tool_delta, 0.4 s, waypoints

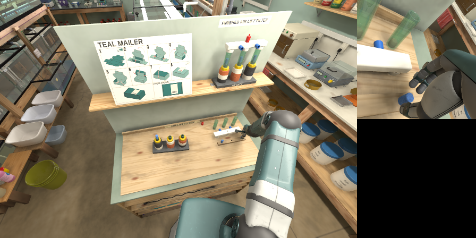R 474 867 581, 0 100 0, 45 0 89, 29, tips 15 25 125, 22 68 125, 4 69 125. Base. Head 14 49. Camera 1808, 0 76 65, 100 0 0

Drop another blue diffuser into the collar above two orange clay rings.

R501500515500500500499t500499499i500500500m500500500 B500500500
